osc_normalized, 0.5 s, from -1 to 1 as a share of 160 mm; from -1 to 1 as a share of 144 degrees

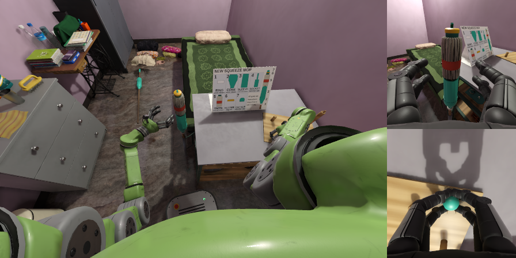R 352 -631 823, 0 0 -100, 25 97 0, 0, tips 19 -5 144, 18 6 143, -18 12 145, -18 -13 146. L 597 35 985, 64 -76 -11, -77 -64 0, 91, tips 18 54 146, 18 -54 147, -18 -54 147, -18 53 146. Base. Camera 99 -18 1600, 50 -12 -86, -23 -97 0

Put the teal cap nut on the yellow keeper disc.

[0.192, 0.340, 0.407, -0.001, -0.001, 0.139, 1.00, -0.001, 0.019, -0.007, 0.000, -0.029, -0.016, 0.000, -0.030, -0.011, 0.000, 0.028, -0.016, 0.270, -0.316, 0.002, 0.000, 0.000, 0.000, -0.46, 0.000, 0.000, 0.000, 0.000, 0.000, 0.000, 0.000, 0.000, 0.000, 0.000, 0.000, 0.000, 0.000, 0.000, 0.000]
